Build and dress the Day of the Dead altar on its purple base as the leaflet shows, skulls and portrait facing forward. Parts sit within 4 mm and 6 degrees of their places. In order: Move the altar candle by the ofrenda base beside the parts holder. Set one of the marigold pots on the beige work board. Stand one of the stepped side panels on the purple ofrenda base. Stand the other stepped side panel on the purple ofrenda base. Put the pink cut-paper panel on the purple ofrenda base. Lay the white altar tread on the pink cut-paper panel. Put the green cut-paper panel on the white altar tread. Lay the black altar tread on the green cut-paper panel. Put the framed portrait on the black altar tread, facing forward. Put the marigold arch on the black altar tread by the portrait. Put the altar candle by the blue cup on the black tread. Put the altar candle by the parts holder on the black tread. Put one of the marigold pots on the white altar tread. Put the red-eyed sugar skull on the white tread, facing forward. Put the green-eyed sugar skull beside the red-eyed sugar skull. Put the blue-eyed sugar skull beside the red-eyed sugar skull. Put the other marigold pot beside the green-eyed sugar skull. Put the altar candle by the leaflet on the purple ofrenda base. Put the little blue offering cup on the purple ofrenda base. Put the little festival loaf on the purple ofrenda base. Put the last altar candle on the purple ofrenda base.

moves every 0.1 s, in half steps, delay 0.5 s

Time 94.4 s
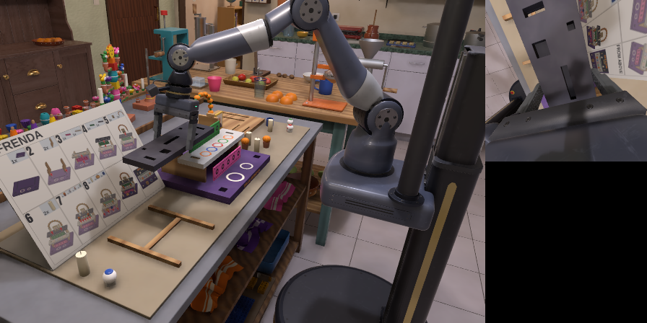C526 R457596484487598482409496541094e542507498

R506498606501500503500
R504502606
R502504594
R496506580501502503500
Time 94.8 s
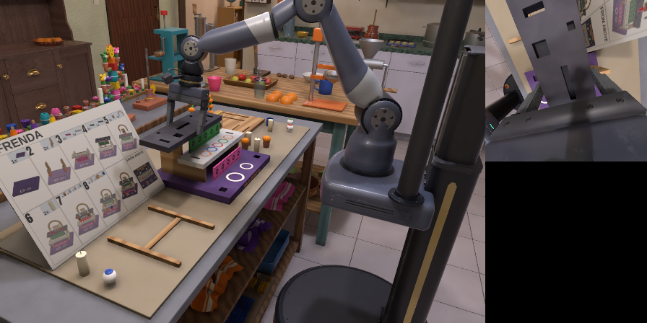C526 R460595504486597482409494541094e545504507

R496508556
R499510538502500501500
R502508518
R502504505
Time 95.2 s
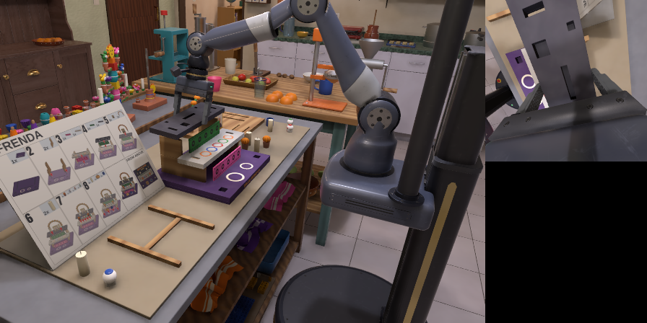C526 R460596529485597483409493541094e544507517

hold
hold
hold
hold
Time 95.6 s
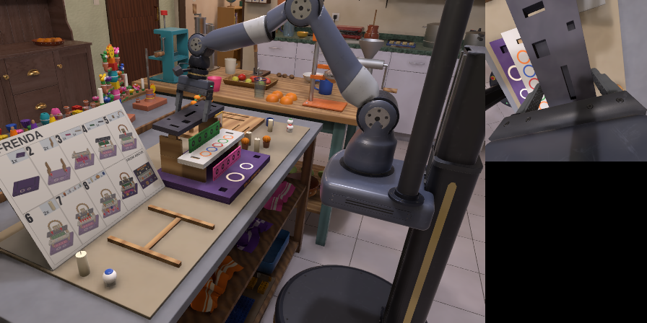C526 R459598536485597484409492541094e542509521

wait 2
R499504502
R497512503
R499512502
R502508501
R500502500
R497500501
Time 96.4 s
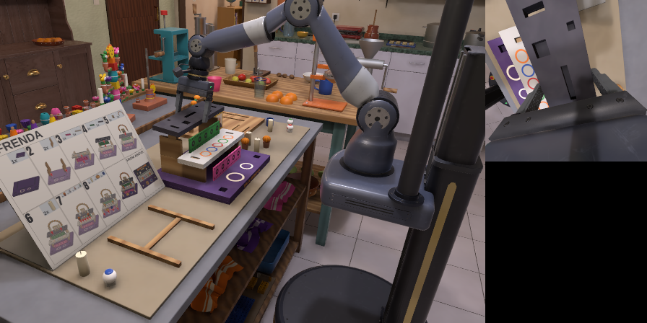C526 R459599536484597484409492541094e542510521

R499502502499500497500
R502508501496500492500
R502512501496500492500
R502510501498500495500
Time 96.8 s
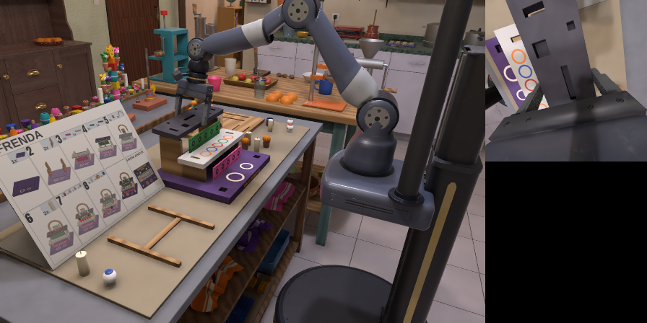C526 R458602536485597484409492541094e541511521

R504504501499500497500
hold
hold
hold
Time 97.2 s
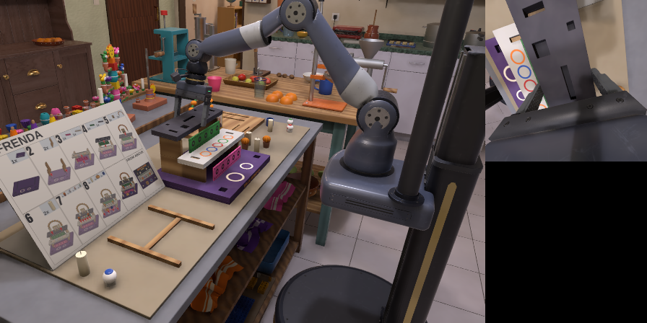C526 R458604536488598482409496541094e538514522

R503500499500500500516
hold
hold
hold
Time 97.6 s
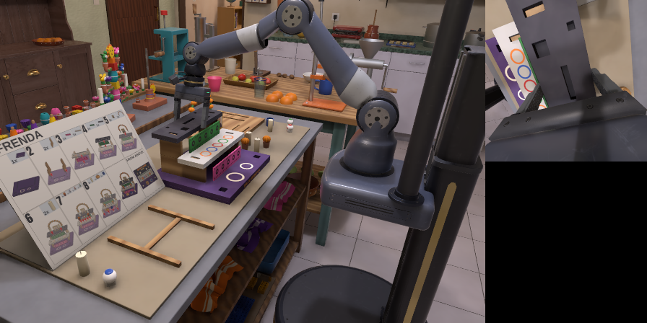C526 R458605537490598481409499541094e537515523

hold
hold
hold
hold
R509476522
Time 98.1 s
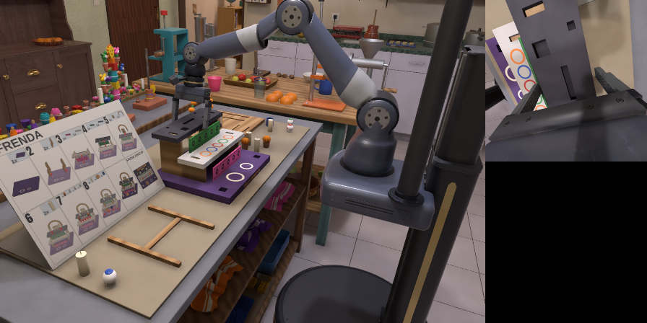C526 R458605536490598481409499541110e537515523

R515456546503500499500
R520456567505500498500
R522470578506500496496
R521484571505500498500
R517492557505500498483
R518496562505500498500
R520500573505500498469
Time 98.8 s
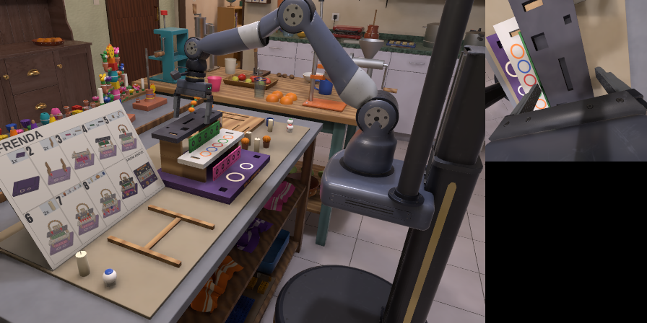C526 R459599543491598483409499541110e540513526

R523504583
R523510587505500498466
R523516589505500498500
R523520589505500498470
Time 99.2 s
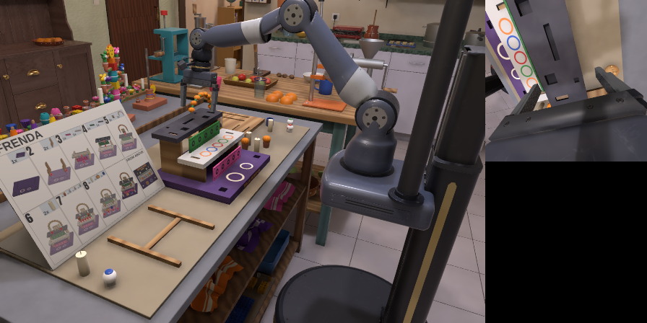C526 R463596558493599487409499541110e541515532

R523524587505500498500
R522526585507500498476
R520528578
R518526566505500498489
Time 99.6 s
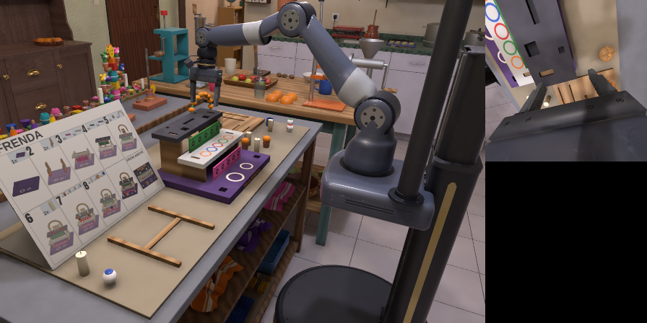C526 R467598577495599490409499541076e540521541

R514524556
R511522547504500500500
R515530552505502498500
R517536559505502498500
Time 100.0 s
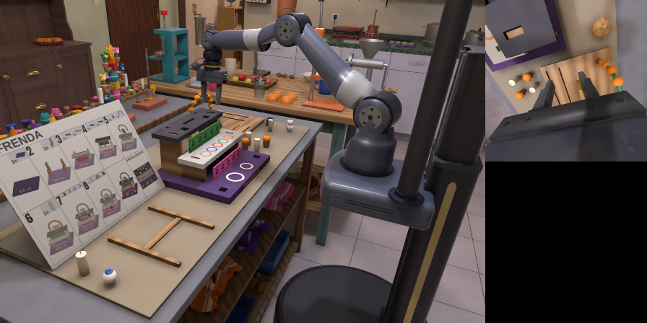C526 R472605598497600494409499541039e540530550

R513536552505500498500
R509528533
R506516513
R503506503502500501500
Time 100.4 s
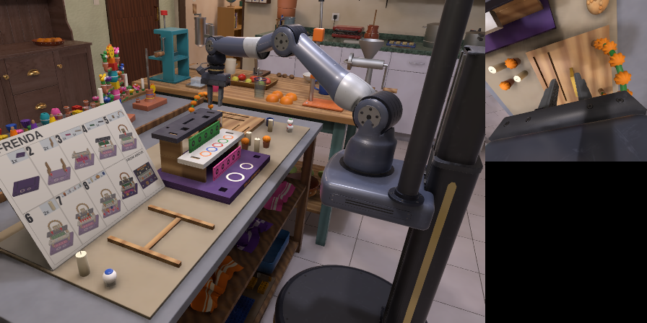C526 R475609608498600497409499541034e539539557

R501500498
R501500498
hold
hold
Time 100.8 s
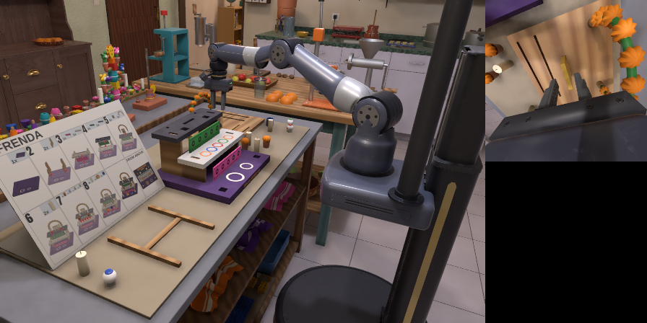C526 R477617618500600499409500541034e538548561

hold
hold
hold
R501498496
